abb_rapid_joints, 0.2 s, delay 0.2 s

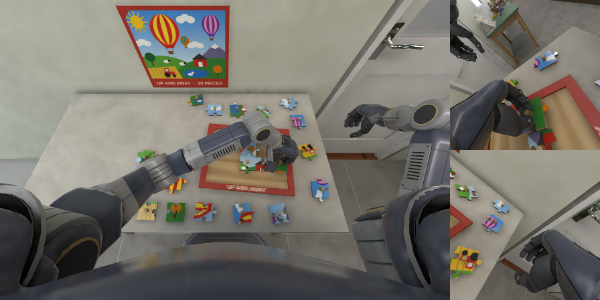R joints 86 42 -59 101 49 -83 -11, 442 -434 135, 0 0 -100, 100 0 0, 27, tips 15 26 124, 21 68 126, 4 68 125, -12 69 122, -28 70 109. L joints -12 41 -56 77 46 -66 -21, 363 -203 46, 0 -1 -100, -6 100 -1, 5, tips 15 -38 124, 24 -59 125, 6 -57 125, -9 -41 61, -21 -40 55. Torso joints 594. Base. Head 0 62. Camera 98 -2 636, 47 0 -88, 0 -100 0
T_ROB_R: MoveAbsJ [86.3,42.2,-58.7,101.2,48.7,-82.9,-11.2], vmax, fine, tool0;
T_ROB_R: g_MoveTo 26.8;
T_ROB_R: Set_thumb [15.0,26.0,124.3];
T_ROB_R: Set_index [21.0,67.9,125.9];
T_ROB_R: Set_middle [4.1,67.8,125.2];
T_ROB_R: Set_ring [-12.4,68.5,121.7];
T_ROB_R: Set_little [-27.8,69.9,109.1];
T_ROB_L: MoveAbsJ [-12.0,40.5,-55.7,77.4,45.8,-65.6,-21.1], vmax, fine, tool0;
T_ROB_L: g_MoveTo 4.8;
T_ROB_L: Set_thumb [15.1,-37.9,123.8];
T_ROB_L: Set_index [23.8,-58.8,125.4];
T_ROB_L: Set_middle [6.1,-56.6,125.0];
T_ROB_L: Set_ring [-9.5,-41.0,61.2];
T_ROB_L: Set_little [-21.3,-40.4,55.1];
Set_torso [593.8];
Set_base [0.0,0.0,0.0];
Set_head [0.0,62.0];

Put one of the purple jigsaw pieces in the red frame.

T_ROB_R: MoveAbsJ [86.3,42.2,-58.7,101.1,48.7,-82.8,-11.2], vmax, fine, tool0;
T_ROB_R: g_MoveTo 26.7;
T_ROB_R: Set_thumb [15.0,25.7,124.4];
T_ROB_R: Set_index [20.9,68.4,125.5];
T_ROB_R: Set_ring [-12.5,68.4,121.8];
T_ROB_R: Set_little [-27.8,70.6,109.0];
T_ROB_L: MoveAbsJ [-9.6,36.7,-56.0,79.6,43.8,-61.9,-22.3], vmax, fine, tool0;
T_ROB_L: g_MoveTo 0.0;
T_ROB_L: Set_thumb [15.0,-40.3,123.2];
T_ROB_L: Set_index [23.4,-57.0,124.9];
T_ROB_L: Set_middle [6.1,-55.0,124.4];
T_ROB_L: Set_ring [-9.6,-40.7,61.5];
T_ROB_L: Set_little [-21.1,-39.8,55.3];
Set_base [-0.1,0.0,0.0];
